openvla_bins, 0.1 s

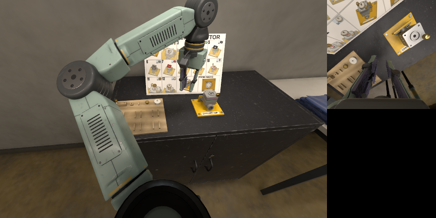R 101 -96 502, 0 70 71, 85 37 -37, 24. Camera 422, 0 -71 -71

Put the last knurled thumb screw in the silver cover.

109 129 129 129 119 120 51
